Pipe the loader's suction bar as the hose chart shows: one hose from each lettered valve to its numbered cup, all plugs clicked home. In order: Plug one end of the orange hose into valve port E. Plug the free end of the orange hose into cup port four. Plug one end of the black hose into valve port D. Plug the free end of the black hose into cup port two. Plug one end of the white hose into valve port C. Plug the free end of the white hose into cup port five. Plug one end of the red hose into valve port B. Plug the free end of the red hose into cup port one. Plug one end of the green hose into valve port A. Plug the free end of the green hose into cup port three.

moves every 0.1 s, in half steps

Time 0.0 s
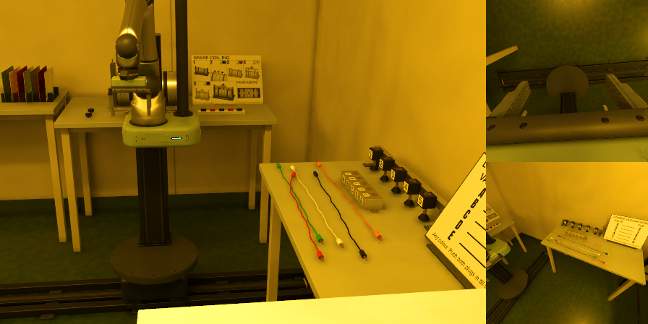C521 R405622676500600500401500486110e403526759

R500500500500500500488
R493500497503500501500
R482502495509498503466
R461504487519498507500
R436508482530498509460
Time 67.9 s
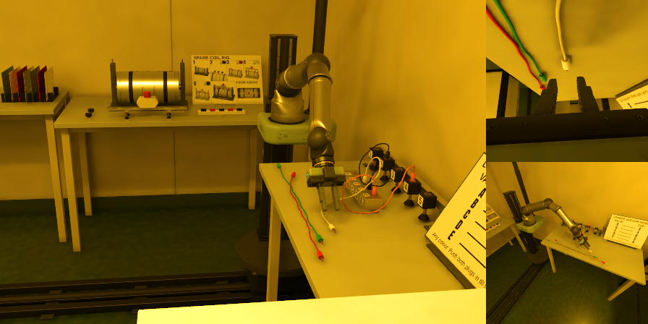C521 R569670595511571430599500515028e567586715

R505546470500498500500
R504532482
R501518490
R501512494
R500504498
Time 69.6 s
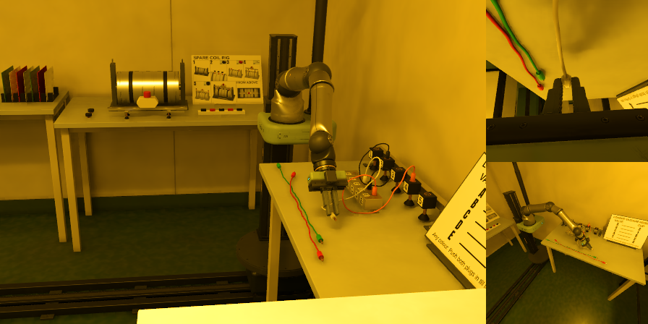C521 R569668590511571430599500516013e568591714

R500466504
hold
hold
hold
R506488501500498500500
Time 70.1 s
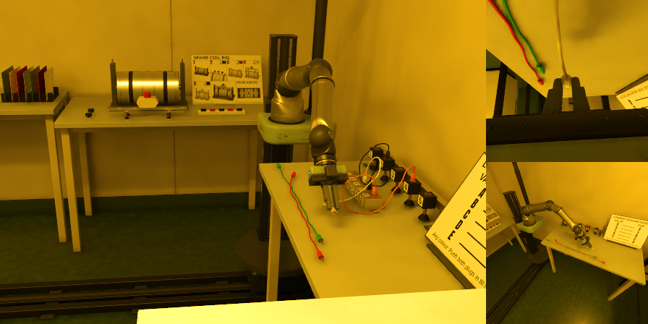C521 R569665591511571431599500517013e569588715

R514472501500492504500
R524452505497472514500
R531440507495452526500
R531438509492434535500
R533446510488422539500
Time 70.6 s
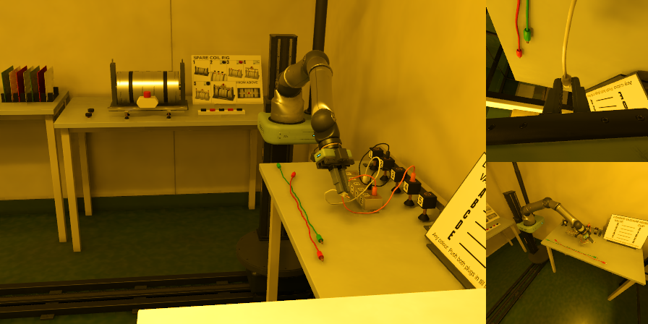C521 R577651593524572434581523555013e566581717

R531452509484418539500
R533456510482418538500
R537462510478418538500
R539466510476418538500
R543466513472420537500
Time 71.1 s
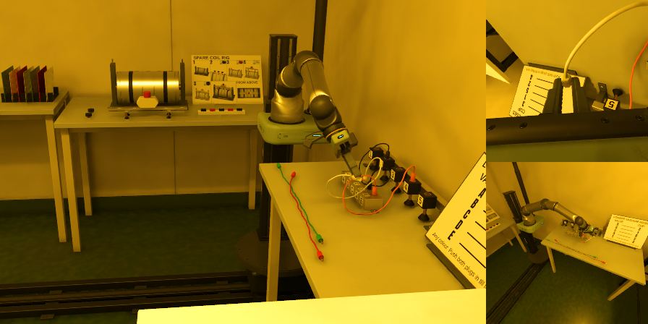C521 R586641595543573446515553583013e557581716

R549468515468420537500
R553474516466420535500
R555480516462420534500
R561484516458422534500
R565488517456424534500
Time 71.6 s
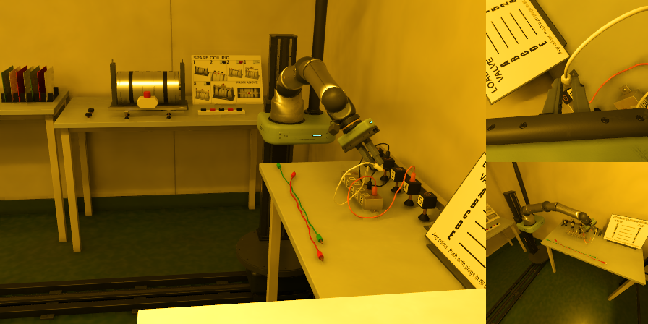C521 R602634600555573459436568535013e558587714

R569494517452424533500
R571498518448426535500
R573500518446430537500
R577500516444434536500
R581506517442436538500
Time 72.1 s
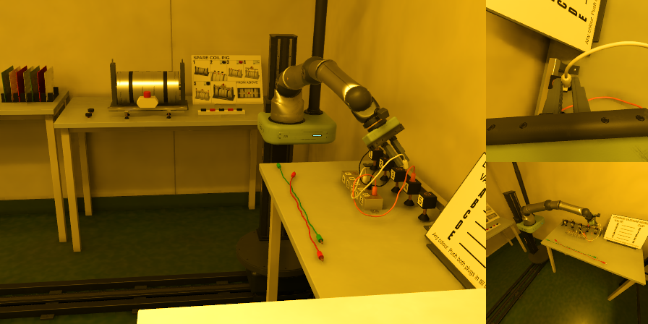C521 R623634604557572460420537453013e566587715

R583516517441442540500
R584536519452454533500
R580554519467470523500
R553558512483484510500
R525550507
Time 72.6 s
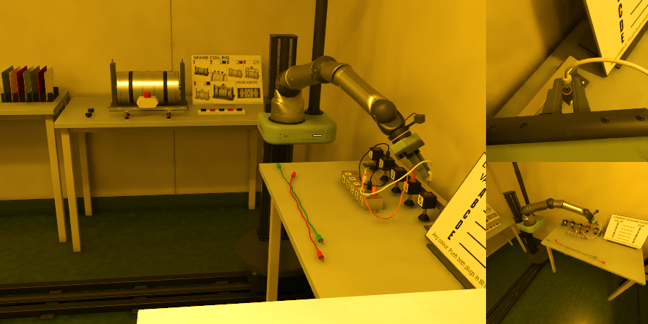C521 R642646608554571454436500424013e575586717

R508534501500500500500
R504520500
hold
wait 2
R500500500
hold
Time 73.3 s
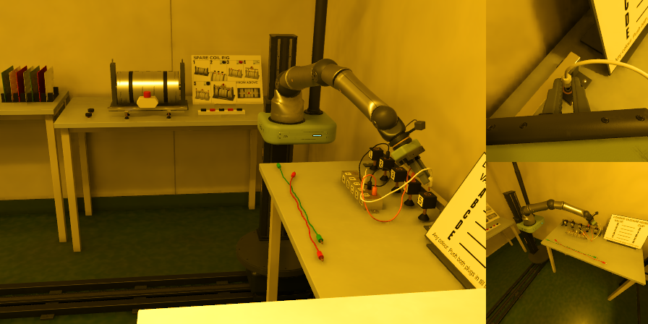C521 R643649608554571454435500424013e576588716

R500504500
R500508500
R500514500
R500518500
R500524500
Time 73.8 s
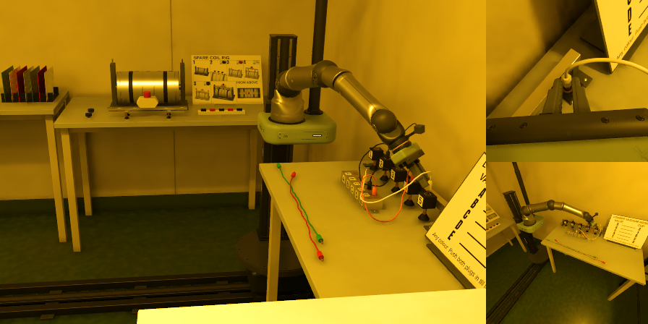C521 R643653608554571454435500424013e576590716

R500528500
R500530500
R500530500
R500528500500500502500
R500528500
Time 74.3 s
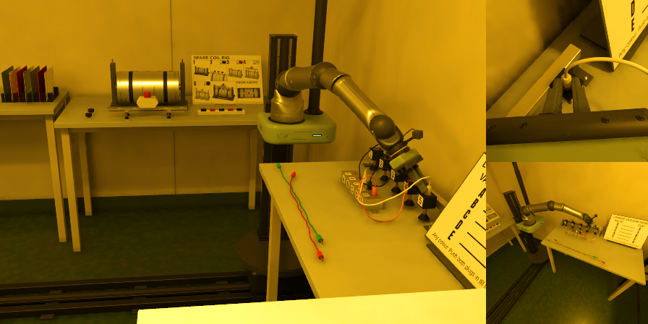C521 R642656608554570453435500424013e575591715

hold
hold
R500508500
R500498500
R500496500
hold
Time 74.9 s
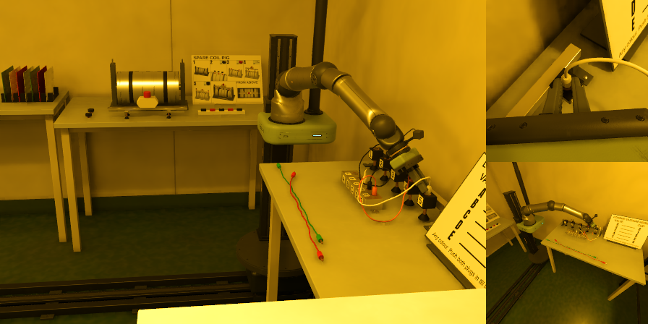C521 R642656608554571454435500424013e575591715

hold
R500496500500500500515
hold
hold
hold
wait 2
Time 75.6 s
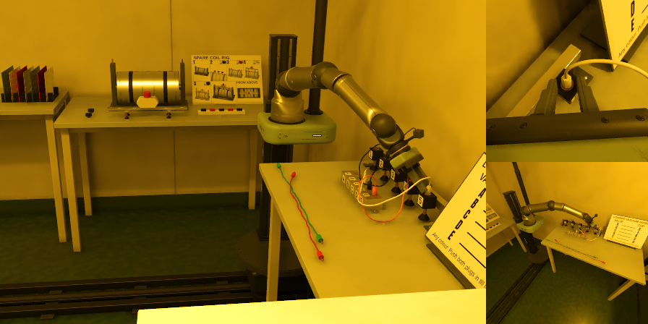C521 R642656608554571454435500424028e575591715

R493494505
R485482512
R471464523
R460450534
R443436546504500500500
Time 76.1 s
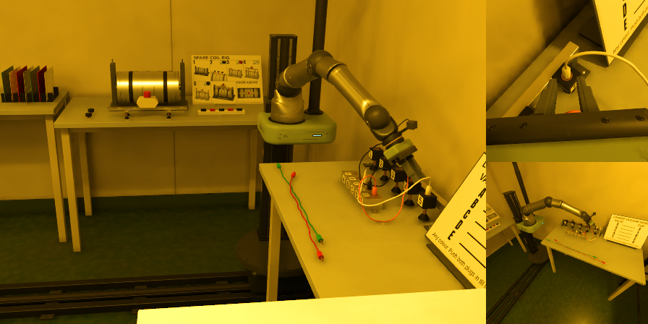C521 R637648613554571454435499424028e569578719

R428432557512502503500
R413444565531506507500
R404460572549512509500
R397476576561520514500
R395488577566526519500
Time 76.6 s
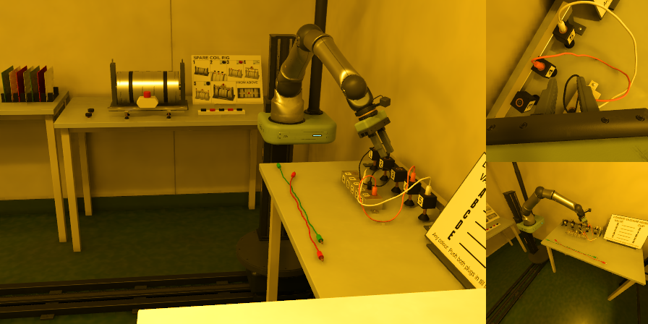C521 R612635632545586475427519434028e560559729

R393498577562532521500
R389506579556536520500
R389510581552536518500
R391514579550538517500
R393518577551538515500
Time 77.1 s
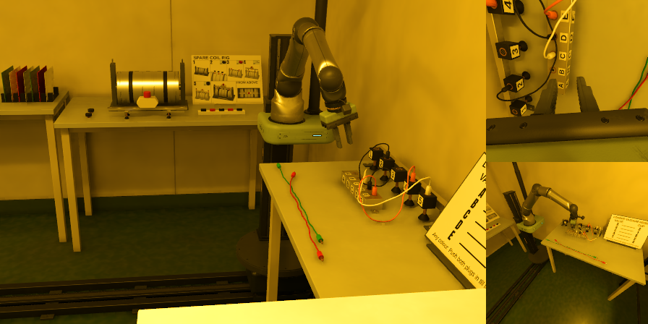C521 R583636654528595511408530476028e556554733

R395522579553536516500
R397534576558534518500
R406548573564530521500
R415564565564524523500
R425572558558518524500
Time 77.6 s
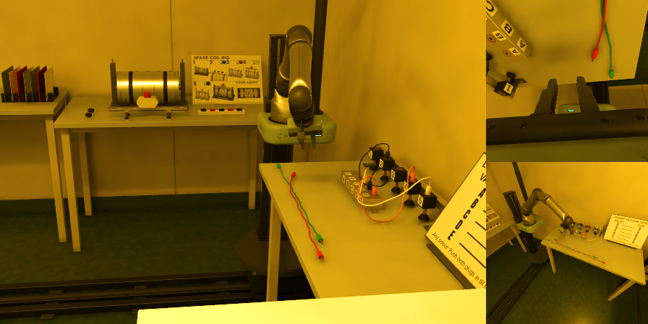C521 R557647674522582553403514518028e550563726

R443572546542512519500
R458566532523506510500
R474546519510502505500
R485528510
R493514505
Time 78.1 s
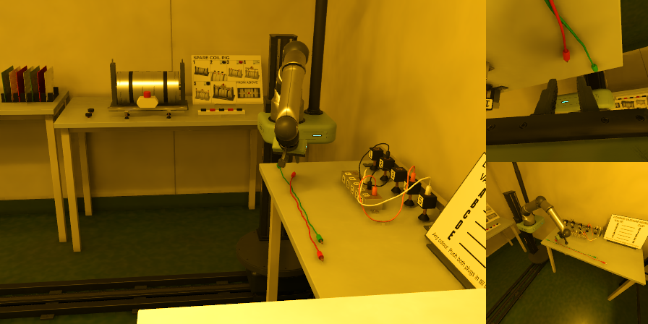C521 R546662682518571568403500526028e547574719

hold
hold
R500500498
R500502500
R501506506
R503514512
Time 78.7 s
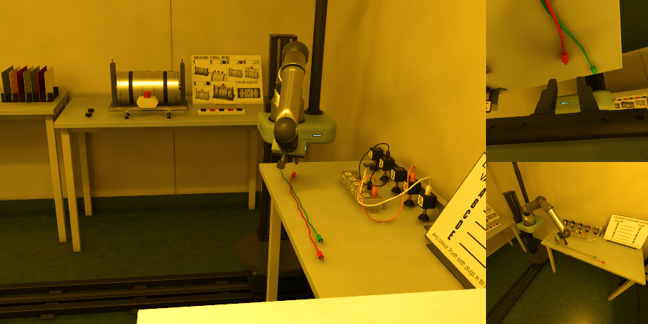C521 R546663683518571568403500525028e547574719

R508528521
R511540531
R513548534
R511550531500502500500
R508542521
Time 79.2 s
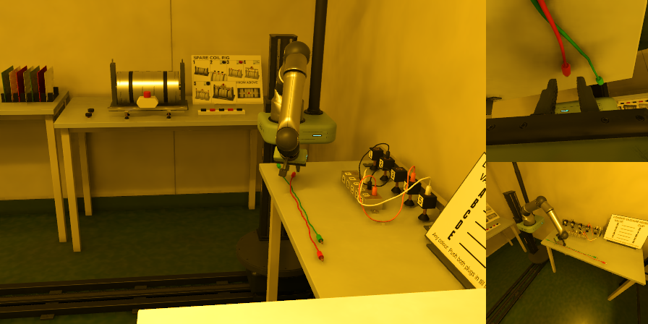C521 R549674691519571568403500526028e549574719

R505528513
R501518506
R500510502
R500504500
hold
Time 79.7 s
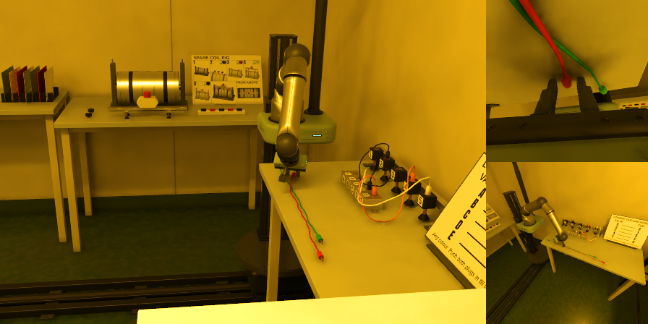C521 R549679693519571568404500526028e549576718

R502500500500500500472
hold
R500500500
hold
hold
hold
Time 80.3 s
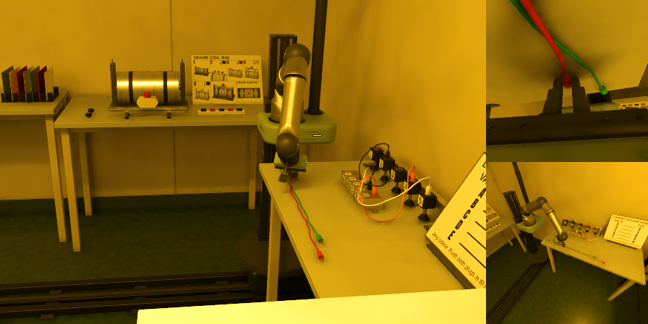C521 R549679693519571568404500526013e549576718

R502486504
R505468511
R513446526494500499500
R522430541488498497500
R532428558469494489500
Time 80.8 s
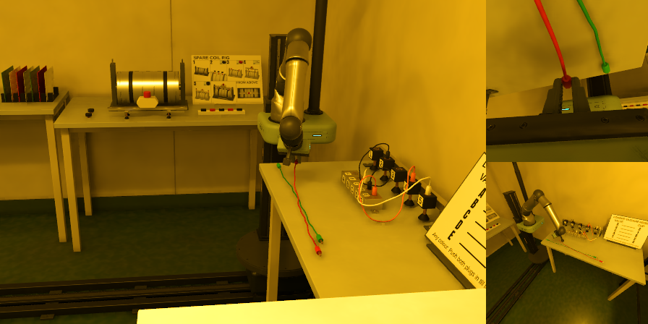C521 R553666700520576562403505525013e550563725

R541438571450492483500
R545446583438490481500
R549452586435488485500
R547458583445488490500
R542464577454490493500
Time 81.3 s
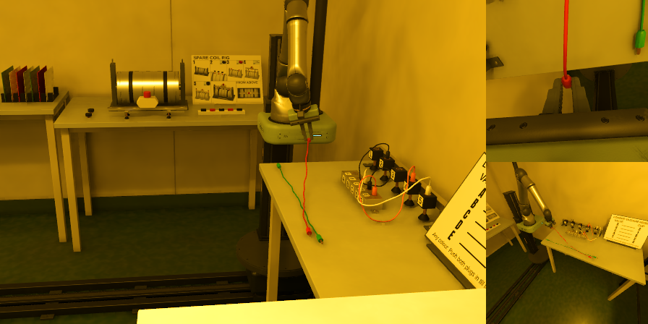C521 R565654720527594520404526507013e550530767

R528476555472494495500
R516484536
R508494515500500500500
R504498504500500500500
hold
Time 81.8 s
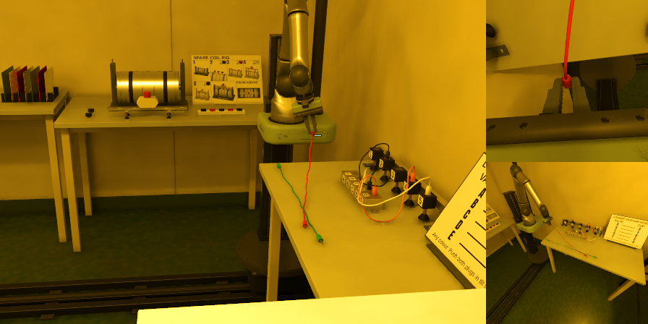C521 R570650729528596508404528501013e551525782

R500500500
hold
hold
hold
R513498489
R531498477496500500500
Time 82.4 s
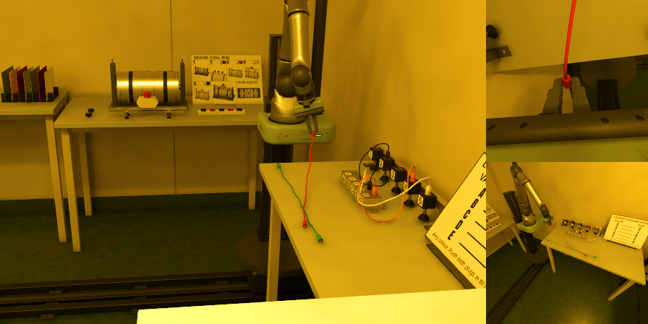C521 R572650727528596508404528501013e551525782

R557496456482500498500
R579494438466500496500
R589492423450500497500
R588492411436502499500
R577492402431504507500
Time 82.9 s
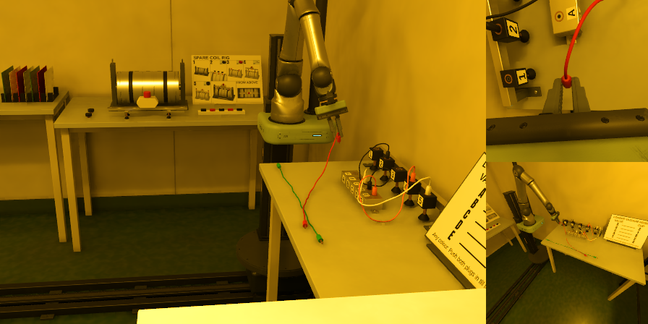C521 R593648707528590468404526490013e555526780

R566492392432504513500
R553492381442504518500
R537500375451506523500
R525520380468504521500e563546420
R513538395482504516500e545552414
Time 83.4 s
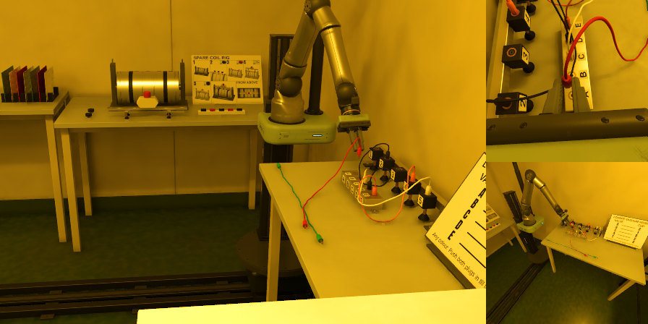C521 R604649678513573433401505486013e570534764

R503550430491502509500e526548426
R503554468e512540441
R499542490
R498524496
R498510500
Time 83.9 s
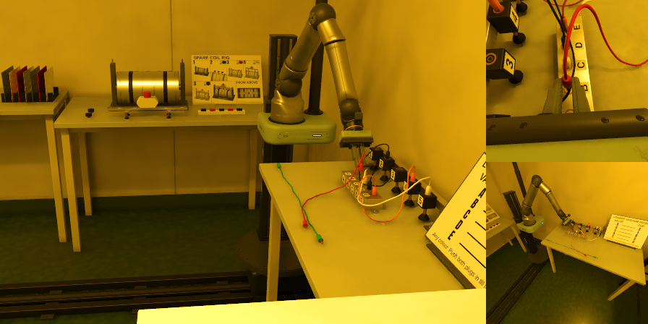C521 R605661668510571430401500486013e574543750

hold
hold
hold
R500500500
hold
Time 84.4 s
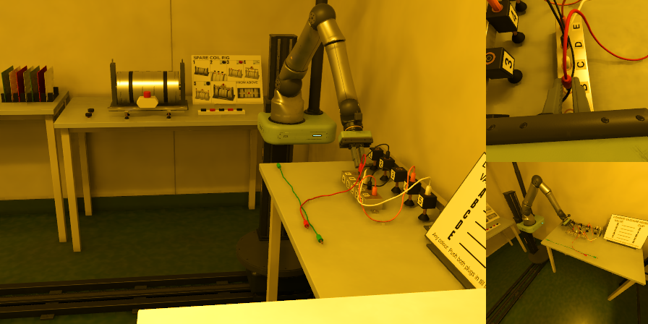C521 R605661668510571430401500486013e574543750

hold
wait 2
R500502500
R500506500
R500514500
R500520500
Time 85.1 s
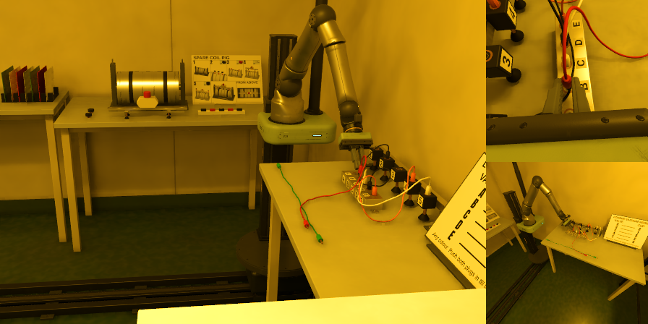C521 R605663668510571430401500486013e574544749

R500524500
R500528500
R500528500
R500526500
R500524502
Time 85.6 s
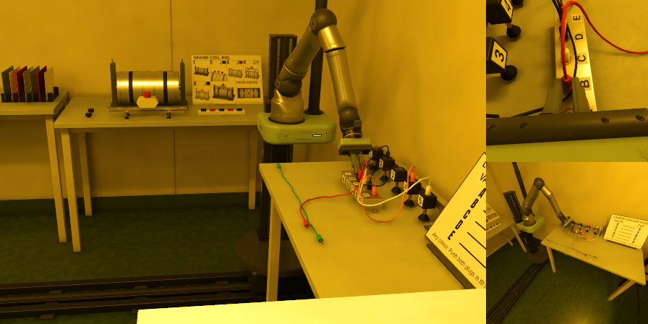C521 R605668668510570429401500487013e574547744

R500524502
R500520502
hold
hold
R500508500
R500498502
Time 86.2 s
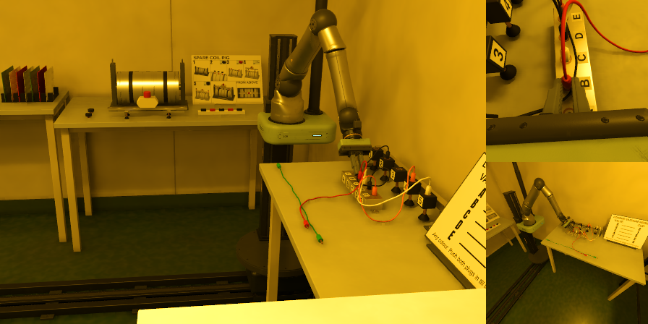C521 R605668668510570429401500486013e574547744

R500496502
hold
hold
R500496500500500500515
hold
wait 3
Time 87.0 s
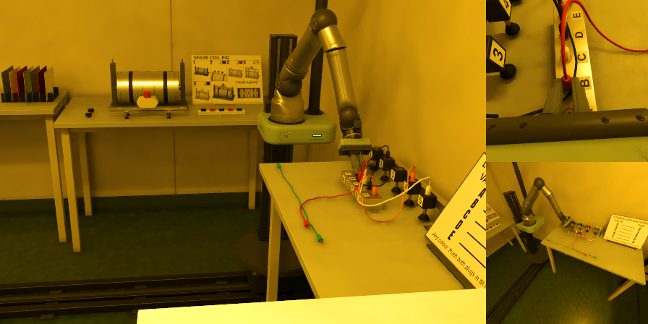C521 R605668668510571430401500486021e575547745

hold
hold
R500502502
hold
hold
hold
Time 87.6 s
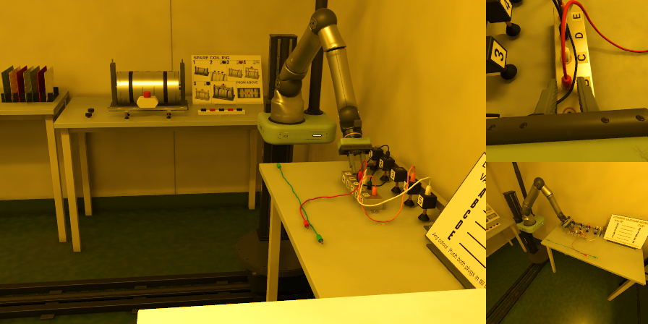C521 R605668668510571430401500486028e574547745

R499494508
R498482518
R494466534
R493450546
R488428555500506496500
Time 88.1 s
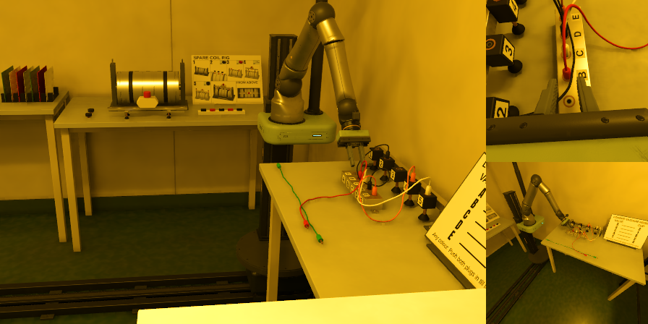C521 R604660675510571430401500486028e573540753

R485410551499514490500
R476406514495536475500
R467416472490558459500
R461444448487568448500
R456468439484570442500
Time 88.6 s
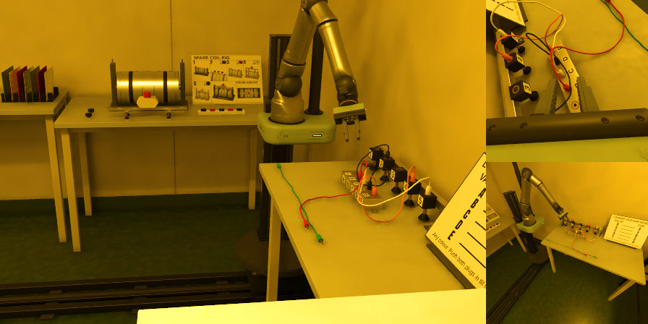C521 R596638675500564423408530524028e567530770

R454486437482568440500
R454492437480566440500
R452498437479564435500
R453502435477562431500
R451502430475560429500
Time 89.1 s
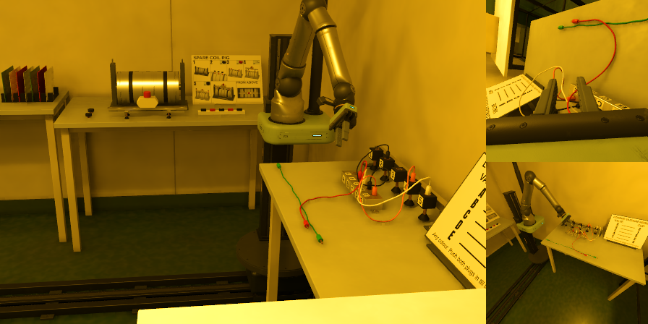C521 R583636657485553417471578555028e565536758

R449502428476556427500
R447504426478550423500
R446506422481546417500
R446510420487542416500e437530451
R448516420491538415500
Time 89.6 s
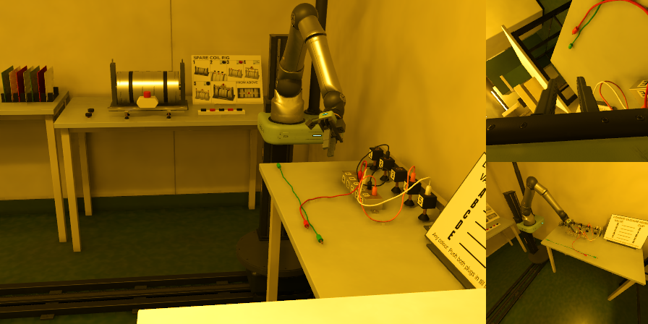C521 R568638636482551416557575534028e554543744

R448528420497534413500
R452540423503530414500
R452554424508528420500
R455564429513524431500
R466566442511516453500
